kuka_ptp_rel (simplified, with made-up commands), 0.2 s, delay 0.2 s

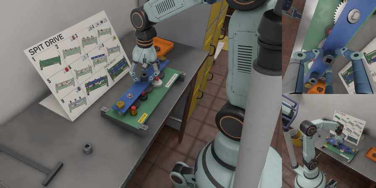R joints 12 -4 117 2 56 -13, 344 -75 959, -1 0 -100, 100 -1 -1, 38, tips 0 -27 146, 23 14 146, -24 14 146. Torso joints 164. Base. Camera 9 547 1499, 36 -65 -67, -87 -50 1

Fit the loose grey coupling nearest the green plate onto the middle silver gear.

PTP_REL {A1 0.33, A2 -0.48, A3 -0.87, A4 0.03, A5 1.36, A6 -0.30}
GRIP(40.5)
